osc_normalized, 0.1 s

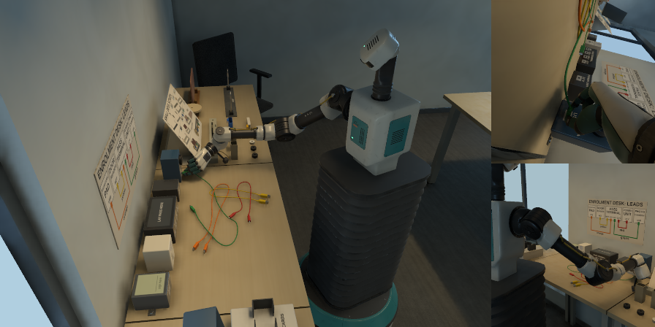R 639 -492 35, 85 -28 -44, 34 94 6, 4, tips 16 34 124, 16 61 126, 6 45 63, -10 43 56, -22 42 51. Base. Camera 935 886 1048, -33 -75 -58, -91 41 -1

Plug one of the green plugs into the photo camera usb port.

[0.000, 0.000, 0.000, 0.003, 0.004, 0.003, 0.82, 0.000, -0.015, 0.001, -0.005, 0.017, 0.001, 0.000, 0.000, 0.000, 0.000, 0.000, 0.000, 0.000, 0.000, 0.000, 0.000, 0.000, 0.000]
